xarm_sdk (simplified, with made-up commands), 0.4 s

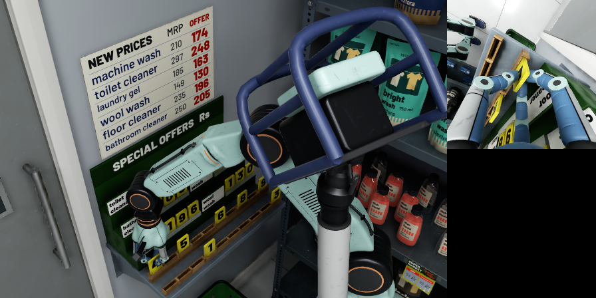R 426 251 934, 0 1 -100, 100 0 0, 10, tips 0 -13 147, 10 7 147, -11 7 147. Base. Camera -254 697 1954, 54 -56 -63, -73 -69 0
arm.set_servo_cartesian([426.2, 251.1, 934.4, -179.7, -0.6, 89.8])
arm.set_gripper_position(58)
arm.move_thumb(0.0, -12.9, 147.4)
arm.move_index(10.4, 6.9, 147.3)
arm.move_middle(-11.1, 7.1, 147.2)
base.move(0.0, 0.0, 0.0)

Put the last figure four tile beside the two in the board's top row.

arm.set_servo_cartesian([427.3, 250.1, 957.2, -179.8, -0.6, 89.8])
arm.set_gripper_position(0)
arm.move_thumb(0.0, -6.4, 143.7)
arm.move_index(1.6, 0.7, 142.5)
arm.move_middle(-3.6, 1.8, 142.1)
base.move(0.0, 0.1, 0.0)
